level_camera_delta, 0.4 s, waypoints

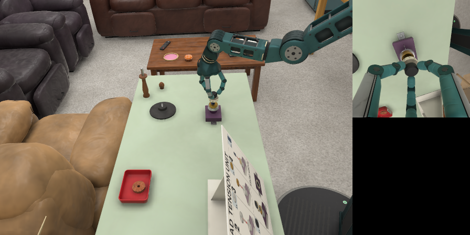R 104 723 996, 15 98 -16, 66 -22 -72, 32, tips 0 -24 152, 21 12 151, -22 13 151. Base. Camera 844, -5 65 76, 100 7 0

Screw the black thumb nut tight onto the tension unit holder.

R499500501500476501499t500500500i499499499m500500500 B500500500
